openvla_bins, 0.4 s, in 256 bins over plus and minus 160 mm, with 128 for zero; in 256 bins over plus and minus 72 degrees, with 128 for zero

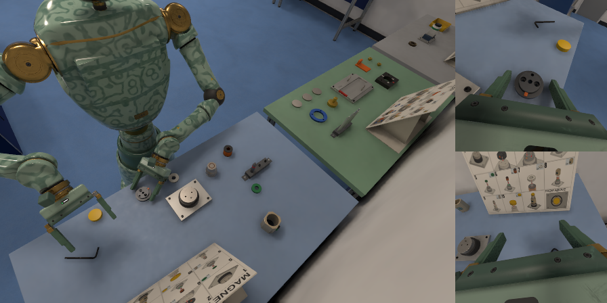R -371 217 639, 54 81 21, -67 57 -48, 110. L -318 153 876, -45 89 0, -87 -44 21, 78. Base. Camera 855, 10 -56 -82

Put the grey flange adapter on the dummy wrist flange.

128 128 128 128 128 128 255 128 128 129 128 128 128 88 128 128 128
